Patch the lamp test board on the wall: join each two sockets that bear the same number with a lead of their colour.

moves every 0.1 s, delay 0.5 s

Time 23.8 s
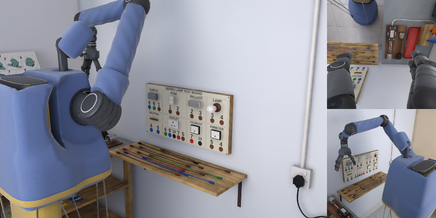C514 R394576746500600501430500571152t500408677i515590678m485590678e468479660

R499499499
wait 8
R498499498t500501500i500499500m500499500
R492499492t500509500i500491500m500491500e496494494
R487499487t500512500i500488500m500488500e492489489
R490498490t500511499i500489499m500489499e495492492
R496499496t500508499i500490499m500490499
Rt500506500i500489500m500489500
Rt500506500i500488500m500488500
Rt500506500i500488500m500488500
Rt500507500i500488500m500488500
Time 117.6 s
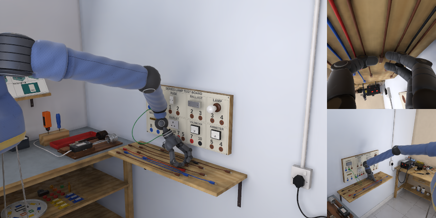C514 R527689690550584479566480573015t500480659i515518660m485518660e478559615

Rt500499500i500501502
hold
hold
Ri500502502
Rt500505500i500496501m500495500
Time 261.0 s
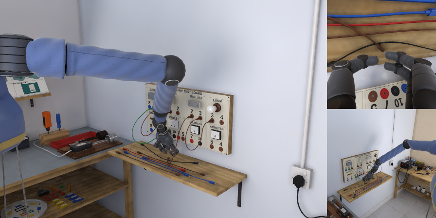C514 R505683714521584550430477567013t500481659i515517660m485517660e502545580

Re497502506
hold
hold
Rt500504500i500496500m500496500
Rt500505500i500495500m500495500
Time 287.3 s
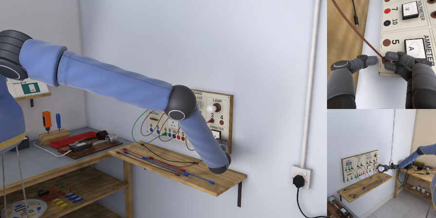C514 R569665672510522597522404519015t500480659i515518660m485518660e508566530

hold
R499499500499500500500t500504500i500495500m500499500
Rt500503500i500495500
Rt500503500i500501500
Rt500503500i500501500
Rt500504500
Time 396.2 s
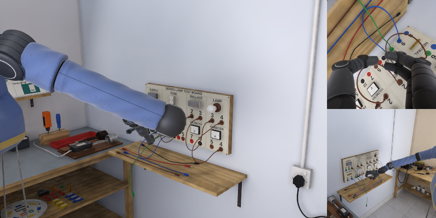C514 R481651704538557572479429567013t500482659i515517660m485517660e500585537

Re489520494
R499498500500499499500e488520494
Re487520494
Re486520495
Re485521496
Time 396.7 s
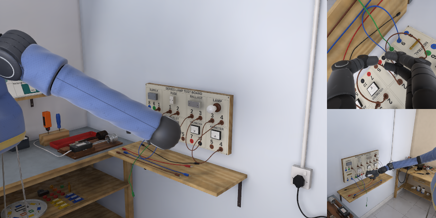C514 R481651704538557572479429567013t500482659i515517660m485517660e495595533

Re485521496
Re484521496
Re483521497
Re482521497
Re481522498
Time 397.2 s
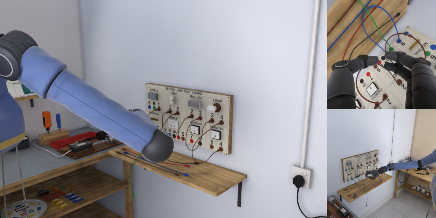C514 R481651704538557573478429567013t500482659i515517660m485517660e488606530

Re480522498
Re479522499
Re478521500
Re477521500
Re477520501
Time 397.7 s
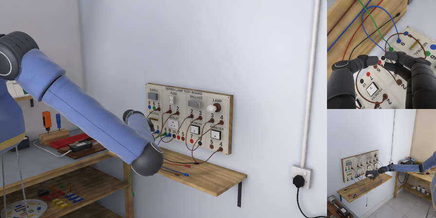C514 R481651704538557573478429567013t500482659i515517660m485517660e479618528

R498498500e477520502
Re476520503
Re475519503
R499498499e474518504
Re474518504
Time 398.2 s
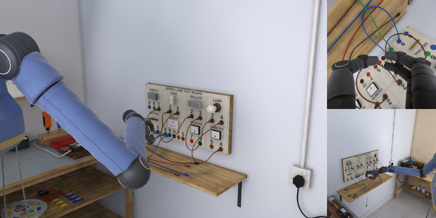C514 R481651704538558573478429567013t500482659i515517660m485517660e467630528

Re474518506
Re473517507
R499498500e473516507
Re473514508
Re472514508
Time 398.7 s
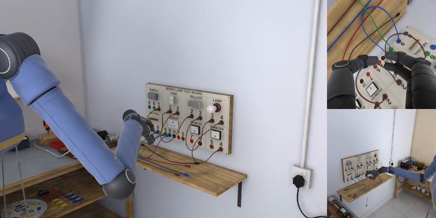C514 R480651704538558573478429567013t500482659i515517660m485517660e453641529

R499498499e472513509
Re472512510
R495498496498497493500t500495500i500505500m500504500e492504497
R488499490493490482500
R480500483489485475500m500504500
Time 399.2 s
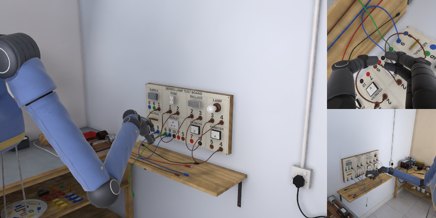C514 R480651704538558573478429567013t500482659i515517660m485517660e438650533

R473504477488484473500t500499500
R467507476488484473500
R464510477487484473500
R464514480486484473500
R467518482486485474500
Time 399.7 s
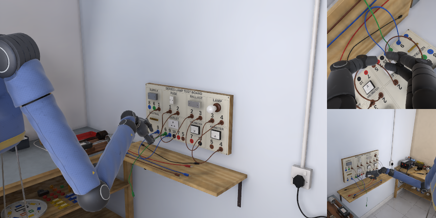C514 R478651702540556573465436569019t500478659i515520660m485520660e433652531

R468520483486485474500
R470523484486486474500
R471526486486486473500
R472529489485487473500
R473531491484487473500
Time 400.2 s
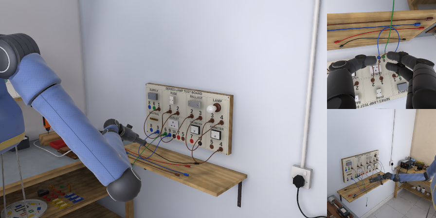C514 R462656690546552572422483561022t500477659i515521660m485522660e462633517

R474533493483487472500
R477535495483487472500
R479537497483488473500e475519510
R481538498482488473500e474519509
R483539498482488473500e479515513
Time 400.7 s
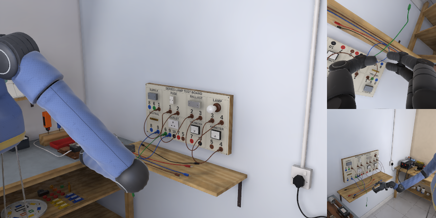C514 R446670681551547573415539534022t500477659i515522660m485522660e466631524

R487539500482489473500e483511517
R489541502481489473500e484510519
R491541504480489473500e484509520
R494540505480490474500e483508521
R495538506482491476500e485506523
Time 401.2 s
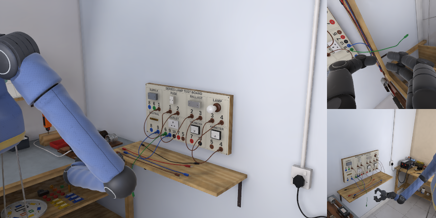C514 R435691679556542572445583495022t500477659i515522661m485522660e454640531

R497530505485493481500e494501525
R499521505488495486500e503494530
R499519504489495488500e510485541
R500519504489495488500e512480552
R503520506489496487500e508478557
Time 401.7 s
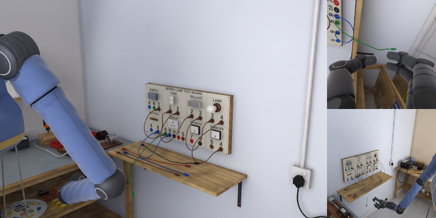C514 R430714680562536570497590456022t500477659i515522661m485522660e444646542

R504522508487496486500e501480556
R505522509486496485500e495483549
R507525510484495482500e490485545
R510527513480493478500e487487541
R511522513484495484500e491490528
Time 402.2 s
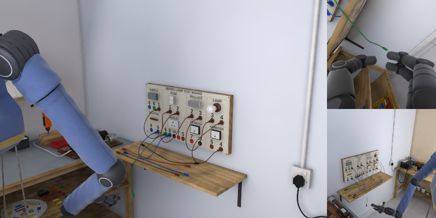C514 R429728683564532570530574439022t500477659i515522661m485522660e444642562

R510514510492499494500e499493513
R506507505e504496504
hold
hold
hold
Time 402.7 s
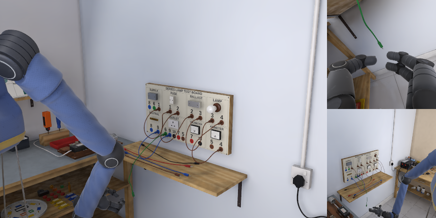C514 R434741690567527569558539428022t500477659i515522661m485522660e438634590

R507495510497496502500
R517492519495493504500
R523490523494491505500e542471496
R521492521494491505500e539470499
R516493517496494504500
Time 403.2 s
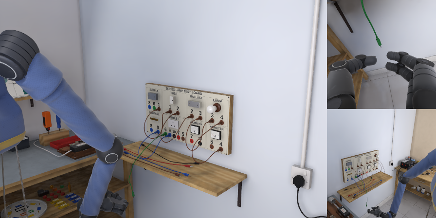C514 R437746693568528568560531427022t500477659i515522661m485522660e437632594

R509495512
R506494509
R503496505
R501498502
hold
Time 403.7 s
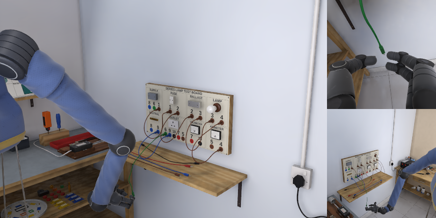C514 R445744701560536572566529431022t500477659i515522661m485522660e452621593

hold
hold
hold
hold
R500498499
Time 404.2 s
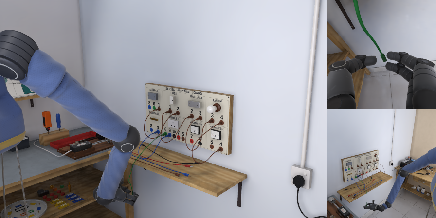C514 R449742707556539573568529432022t500477659i515522661m485522660e455619593

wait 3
R499497499t500506500i500494500m500495500
R499497498
Rt500505500i500494500m500495500
Rt500503500i500494500m500495500
Rt500503500i500494500m500495500
Rt500503500i500494500m500495500
Rt500504500i500494500m500495500
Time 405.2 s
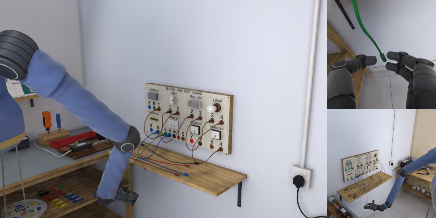C514 R449742707556539573568529432020t500478659i515520661m485521660e456619593

R499498499t500499499i500500499m500495500
R498495498t500501498i500498498m500500499
R497493497t500506496i500494496m500498498
Rt500511494i500491495m500494496
R499497499t500514492i500488493m500491495
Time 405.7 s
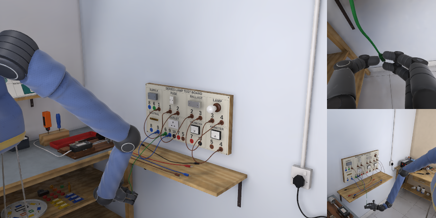C514 R449742706556539573568529432005t500484659i515511661m485513660e456619593

Ri500487493
Ri500484492m500496498
R499497499501501500500t500514491i500482490m500496499
R497488499503504505500t500516489i500480489m500495498
R495478498506508511500t500517488i500479488
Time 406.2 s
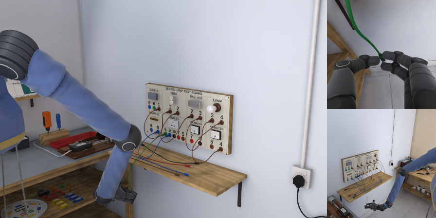C514 R449741705556539573568529432002t500485659i515512661m485508658e457618593

R494469498507510514500t500518488i500478487m500495497
R492465497507510514500
R490462497508510513500i500477487m500494497
R490462497508511513500
R489463498508511512500
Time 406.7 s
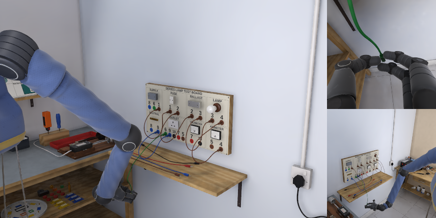C514 R448739705557540572565532431000t500487659i515513662m485501655e458617592

R489463499508511512500t500518487m500494496
R488463499508511512500
R489463499508511512500
R488464501508512512500
R488464502508512511500e499502498
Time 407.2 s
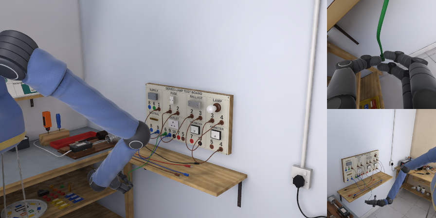C514 R444721703559547566539556427000t500489659i515513663m485500656e468612585

R488464503508512510500
R488464503508512510500
R489463506508513511500
R489463507508513511500
R489463508508513510500
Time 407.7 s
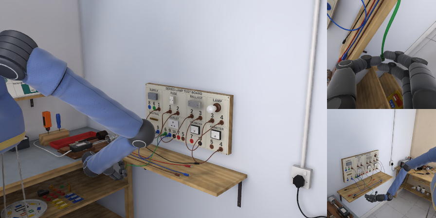C514 R438701703560552561507572431000t500489659i515514664m485500656e472610582

R491463509508513509500
R492464511508513509500
R493464512508514510500e495487522
R494464513508514510500e495488520
R495464514507514509500e496492513
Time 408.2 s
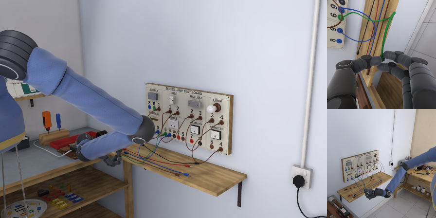C514 R433682705561558554475579444000t500489659i515514664m485500656e472606587

R497464515507514509500
R499465516508514509500
R501466517508515508500e494498510
R503466518508515508500
R505468519508514508500
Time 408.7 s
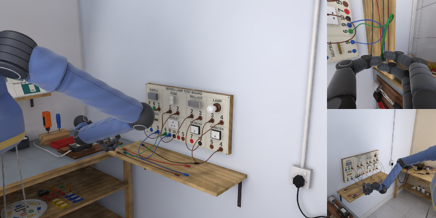C514 R429663711562562548448578467000t500489659i515514664m485500656e471595600

R508469520508514507500e491502510
R510472522508515507500e489506508
R512475524509515507500e486507510
R515479526509515507500e483511510
R517485527508514506500
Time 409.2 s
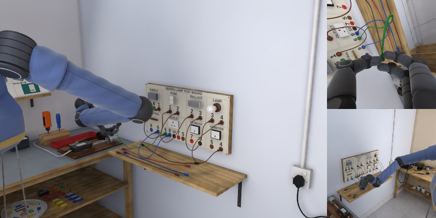C514 R430645720563566540429570495000t500489659i515514664m485500656e469590607

R518493528508514506500
R519499529509515506500
R518505528509515505500
R518509527509515505500
R518513526509515505500
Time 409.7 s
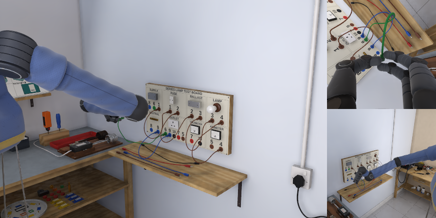C514 R437631733563571533422557527000t500489659i515514664m485500656e464591613

R519514525509516504500
R521513524508516503500e450514524
R522512521508515503500e449512523
R520506514507512502500e460508517
R517499508505508501500
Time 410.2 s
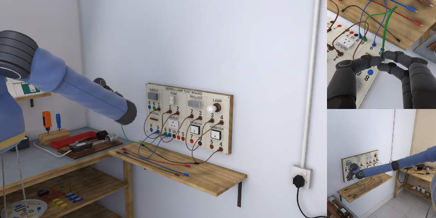C514 R448632749562574525428541556000t500489659i515514664m485500656e449598622

R510496502503504500500
R502497499
hold
hold
hold
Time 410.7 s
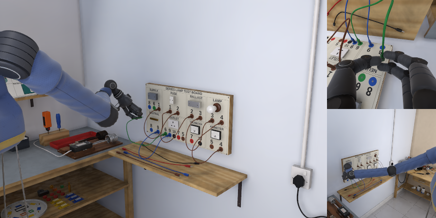C514 R459640761561577518443527578000t500489659i515514664m485500656e427603633

hold
hold
R498496498
hold
hold
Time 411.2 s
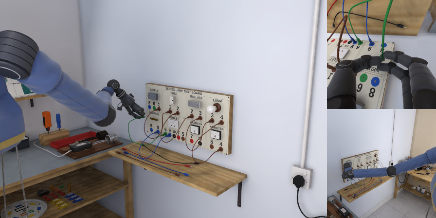C514 R462639763561577517448523582000t500489659i515514664m485500656e425603634

hold
R509484489500495500500
R520470479500489499500
R528463474500487499500
R525465476500487500500
R517478488500492499500
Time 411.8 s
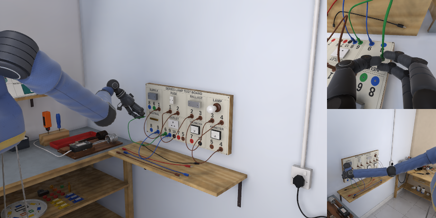C514 R462639763562577517448523582000t500489659i515514664m485500656e425602634

R508492501
R502499507
R502499506
R504497503500500500500
R504497501
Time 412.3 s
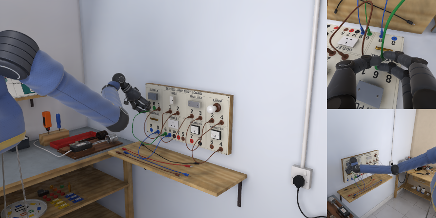C514 R472626754558577528434524571000t500489659i515514664m485500656e442606620

R502497501
R500497501
R500497501
hold
hold
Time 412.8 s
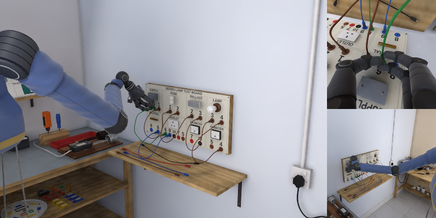C514 R476625756557576529432525569000t500489659i515514664m485500656e440608620

hold
hold
hold
R501498501t500519486i500474484m500492495
R503498503t500520486
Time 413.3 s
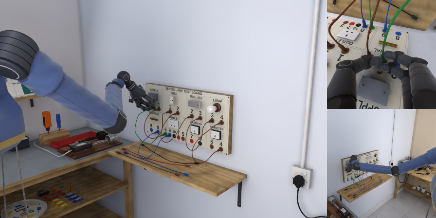C514 R477625757557576529432524569000t500489658i515514664m485500656e439608621

R505498505
R507497505m500491495
R507497505
R505498503
hold
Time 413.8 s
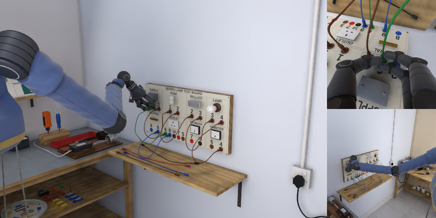C514 R478625757557576529432524569000t500490658i515514664m485500656e438608621

hold
hold
R501498500t500517488i500477486m500494495
R498498498t500507494i500486490m500504499
R497496497t500494500i500499495m500515503
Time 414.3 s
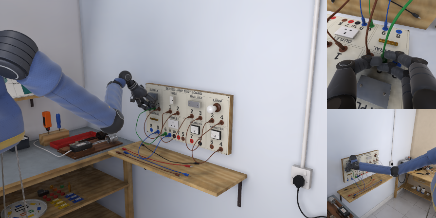C514 R479625759557577529432524569000t500490658i515515664m485499656e436608623

R495494497t500490502i500504496m500517504
R492489496t500489502i500504497m500514504
R490484494t500494501i500504498
R488480494i500502500e507488505
R485477493
R484477483i500500501
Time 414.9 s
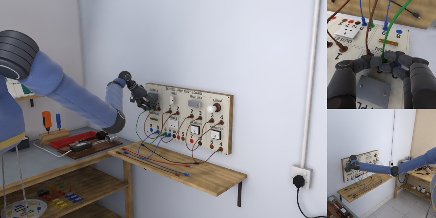C514 R479625758557576529432524569001t500488657i515515662m485508657e437608622

R484482471500501501500
R489487459502506502500e540486474
R494493451504510503500
R499498449504512503500e535494465
R502502450504513503500e527503463
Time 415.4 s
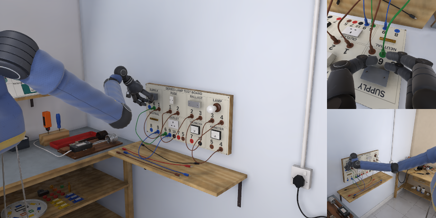C514 R473616755558576530432524569016t500480659i515519660m485518660e445602622

R505505451504513503500e522508462
R508506451504512503500e520508461
R510509451504512503500e516512460
R512511452504513503500e510520457
R514514454504513503500e506524457
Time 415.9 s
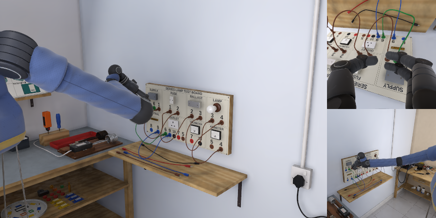C514 R470613731560576526443518580016t500480659i515519660m485518660e469592606

R517516456505513503500e506520458
R519519458505513502500e507512461
R521521460504513502500e508506464
R522523464504512502500e507505468
R524525467504512502500
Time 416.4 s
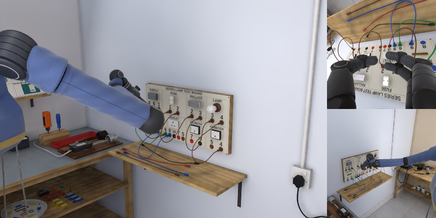C514 R477619704561577518462508592016t500480659i515519660m485518660e481596583

R527528471504513502500
R528530475505513502500
R530532481505512502500
R531533486504512502500e487520492
R532534494504512501500
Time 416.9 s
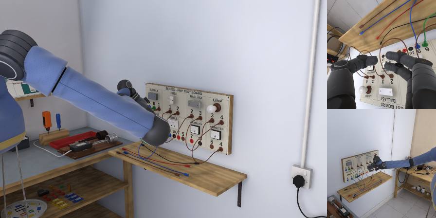C514 R489631682561579511485497599016t500480659i515519660m485518660e487601562

R533534502505512501500
R533533510505513501500
R532530515504512501500
R528525520505512501500
R523520521505511501500
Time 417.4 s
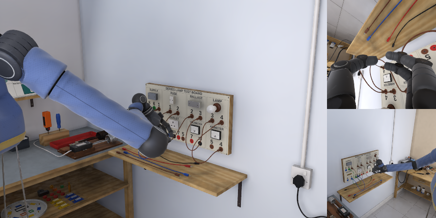C514 R505648672558581505507489599016t500480659i515519660m485518660e484609550

R516512519503507500500
R510507515
R505501509
R500498504
hold
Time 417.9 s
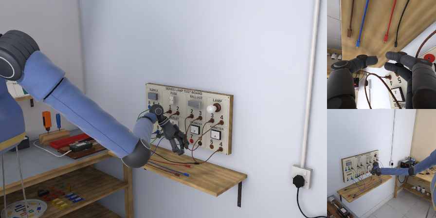C514 R525668679554584498533481592016t500480659i515519660m485518660e467624562

hold
hold
hold
hold
R499497501
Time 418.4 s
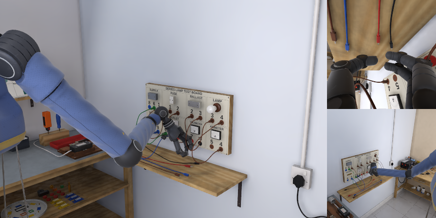C514 R530672684554584497537480591016t500480659i515519660m485518660e458628573

hold
hold
hold
R496511499500502500500
R494525499500504500500e475513516
R493531500500505500500
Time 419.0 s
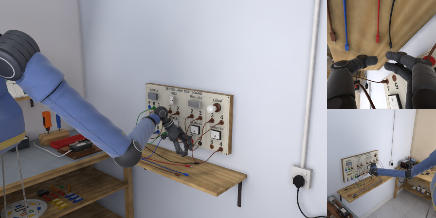C514 R529671685554584497537480591016t500480659i515519660m485518660e458628573

R494528500500505499500
R496522500500503499500
R498515500
R499508499
R498504500
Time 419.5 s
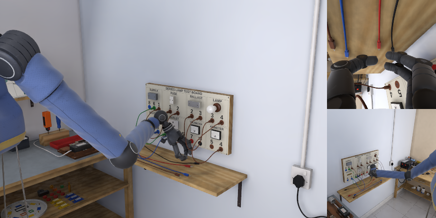C514 R528679685554584495540480589016t500480659i515519660m485518660e454630576

hold
R499499499
hold
hold
hold
